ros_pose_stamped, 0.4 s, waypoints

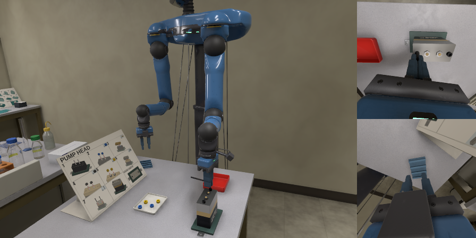R 320 -120 132, 0 0 -100, 87 -50 0, 28. L 426 431 143, 0 0 -100, 98 19 0, 5. Base. Camera 1119 963 659, -68 -68 -26, -70 72 -4
right_pose: {position: {x: 0.3199, y: -0.1196, z: 0.1317}, orientation: {x: 0.866, y: 0.500, z: 0.000, w: 0.000}}
right_gripper: {position: 0.0277}
left_pose: {position: {x: 0.4263, y: 0.4311, z: 0.1430}, orientation: {x: 0.637, y: 0.771, z: 0.000, w: 0.001}}
left_gripper: {position: 0.0054}
base: {forward: 0.0000, left: 0.0000, turn_left: 0.000}

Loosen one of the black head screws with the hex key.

right_pose: {position: {x: 0.3198, y: -0.1193, z: 0.1318}, orientation: {x: 0.866, y: 0.500, z: 0.000, w: 0.000}}
left_pose: {position: {x: 0.4319, y: 0.4363, z: 0.1428}, orientation: {x: 0.246, y: 0.969, z: 0.000, w: 0.001}}
left_gripper: {position: 0.0000}
base: {forward: -0.0002, left: 0.0000, turn_left: 0.000}
